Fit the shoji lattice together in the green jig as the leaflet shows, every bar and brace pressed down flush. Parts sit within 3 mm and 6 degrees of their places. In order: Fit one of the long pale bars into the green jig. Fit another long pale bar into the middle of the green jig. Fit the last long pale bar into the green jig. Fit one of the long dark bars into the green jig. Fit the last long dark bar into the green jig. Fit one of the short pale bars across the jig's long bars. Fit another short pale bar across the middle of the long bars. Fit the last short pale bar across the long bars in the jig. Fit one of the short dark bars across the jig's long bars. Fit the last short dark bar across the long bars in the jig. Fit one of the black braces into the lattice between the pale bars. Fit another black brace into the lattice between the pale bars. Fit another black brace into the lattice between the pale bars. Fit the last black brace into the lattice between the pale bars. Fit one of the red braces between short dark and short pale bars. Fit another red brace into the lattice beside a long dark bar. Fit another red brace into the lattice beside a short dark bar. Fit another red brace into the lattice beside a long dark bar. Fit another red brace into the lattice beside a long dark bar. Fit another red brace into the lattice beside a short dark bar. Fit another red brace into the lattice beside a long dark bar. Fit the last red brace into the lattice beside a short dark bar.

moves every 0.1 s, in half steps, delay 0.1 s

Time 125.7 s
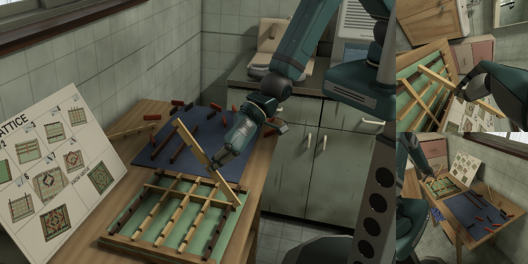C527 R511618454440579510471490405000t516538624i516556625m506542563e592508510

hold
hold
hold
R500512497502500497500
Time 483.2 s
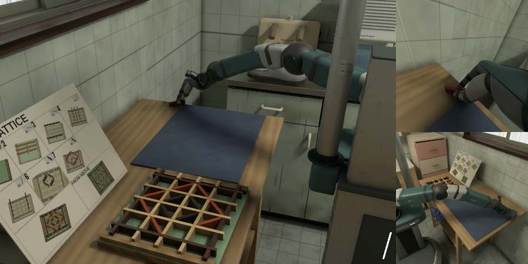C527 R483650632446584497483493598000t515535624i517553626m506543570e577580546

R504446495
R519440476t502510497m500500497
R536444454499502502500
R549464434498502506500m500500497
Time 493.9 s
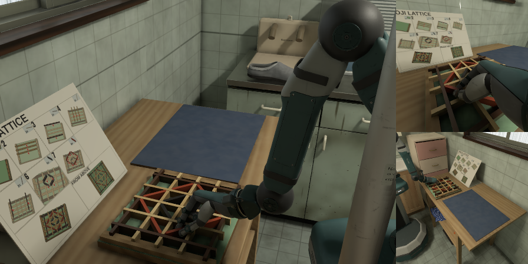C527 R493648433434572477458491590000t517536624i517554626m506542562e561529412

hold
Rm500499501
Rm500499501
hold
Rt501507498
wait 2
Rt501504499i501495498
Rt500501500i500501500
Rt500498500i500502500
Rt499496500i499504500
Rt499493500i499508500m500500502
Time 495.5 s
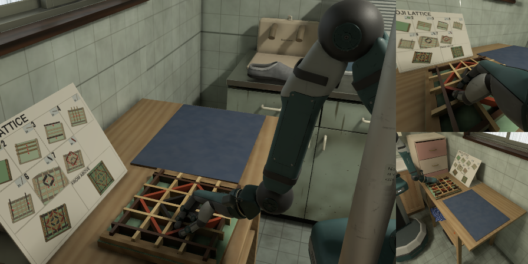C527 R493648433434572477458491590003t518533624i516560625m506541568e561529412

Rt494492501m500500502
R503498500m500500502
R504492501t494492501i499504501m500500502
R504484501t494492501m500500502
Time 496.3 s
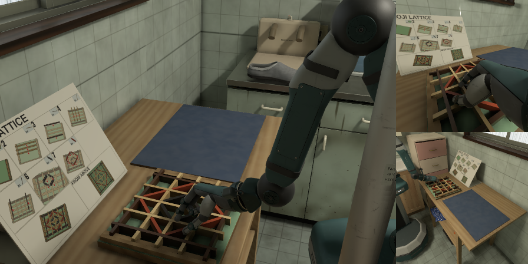C527 R493643433434572477458491590016t511523625i515564626m506543574e566526409

R500500500t504508500
Rt503505499i500499500
hold
R500498500t501495500i500505500
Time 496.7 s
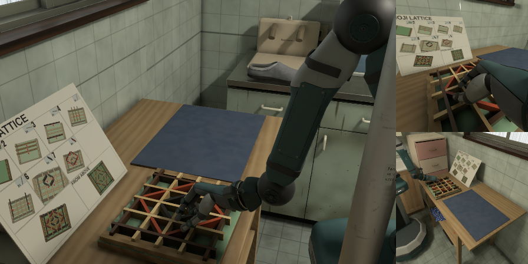C527 R493643433434572477458491590007t514531625i515563626m506543574e566526409

R500490500t501483500i500517500
R500480500t501483500i500517500
R500464500t500488500
R501450498
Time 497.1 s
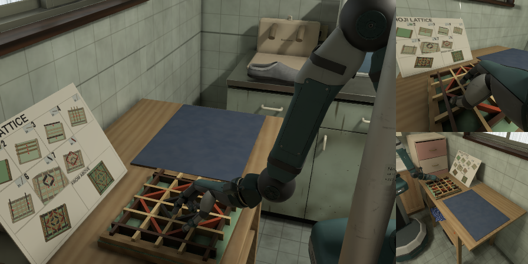C527 R493638433434572477458491590031t515515625i515579626m506543574e570523408

R503432500
R503424500
R508440496
R512466494
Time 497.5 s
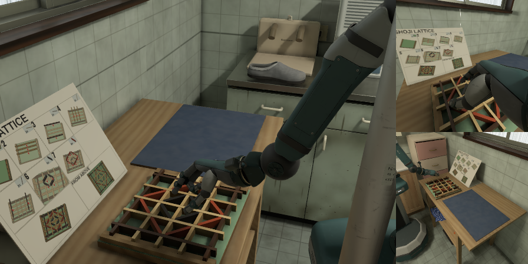C527 R494624433434572477458491590033t515513625i515580626m506543574e584516401

R507486498
R503496500
hold
hold
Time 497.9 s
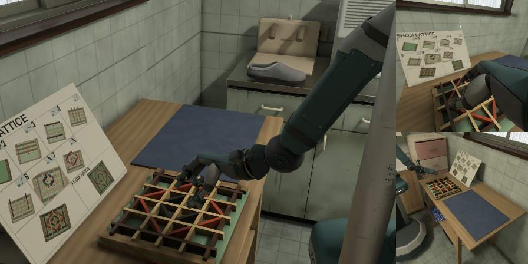C527 R495622432434572477458491590033t515513625i515580626m506543574e587515400

hold
hold
hold
hold
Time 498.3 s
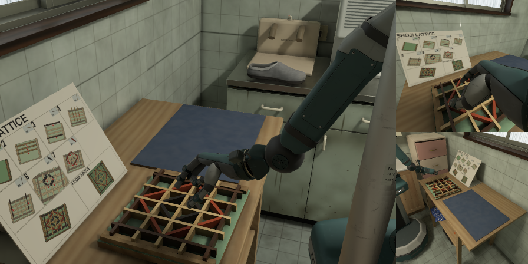C527 R495622432434572477458491590033t515513625i515580626m506543574e587515400

hold
hold
hold
hold
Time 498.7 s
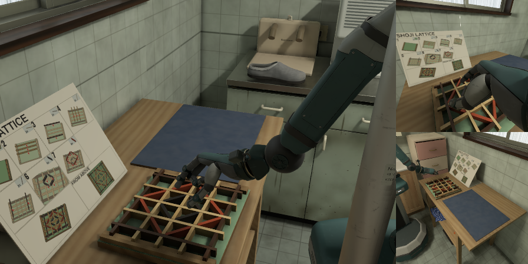C527 R495622432434572477458491590033t515513625i515580626m506543574e587515400

done
